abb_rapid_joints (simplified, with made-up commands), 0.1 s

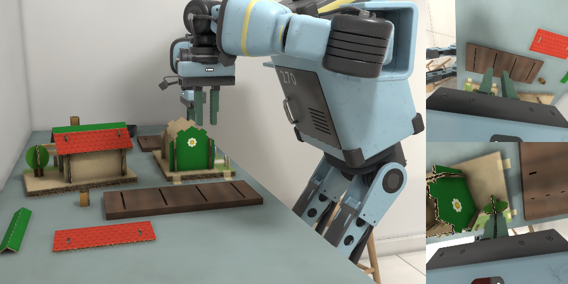R joints 106 41 -93 124 80 -87 -96, 390 -149 78, 0 -1 -100, -1 -100 1, 3. L joints 112 56 -79 113 93 -99 -32, 456 273 186, -1 0 -100, 100 1 -1, 20. Torso joints 430. Base. Camera 695 1144 361, -27 -93 -24, -96 28 1
T_ROB_R: MoveAbsJ [105.8,41.3,-92.6,124.2,80.1,-87.1,-96.3], v10, fine, tool0;
T_ROB_R: g_MoveTo 3.0;
T_ROB_L: MoveAbsJ [111.9,56.0,-79.1,113.0,92.9,-99.1,-32.5], v10, fine, tool0;
T_ROB_L: g_MoveTo 19.8;
Set_torso [429.9];
Set_base [0.0,0.0,0.0];

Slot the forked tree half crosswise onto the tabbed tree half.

T_ROB_R: MoveAbsJ [105.3,41.2,-92.9,123.9,79.3,-86.7,-96.5], v40, fine, tool0;
T_ROB_R: g_MoveTo 0.8;
Set_base [-0.1,0.1,0.0];
